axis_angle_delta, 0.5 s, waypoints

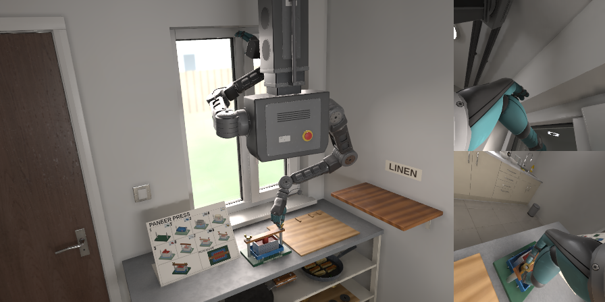R 109 -17 139, 0 0 -100, -64 77 0, 9, tips 14 27 123, 16 60 124, 7 44 74, -10 41 65. L 409 36 1068, 85 51 11, 35 -40 -85, 96, tips 15 12 123, 21 -106 124, 4 -106 125, -13 -107 122. Base. Camera -1219 576 982, 93 -23 -28, -26 -96 -7

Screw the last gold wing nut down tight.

right position: 0.0 0.0 0.0; rotation: 0.02 -0.11 0.99 0.7; gripper: 0.0; thumb: 0.3 2.2 -0.7; index: 0.3 -1.9 -0.7; middle: 0.0 0.0 -0.5; ring: 0.0 0.0 -0.6
left position: 0.0 0.0 0.0
base: 0.0 0.0 0.0
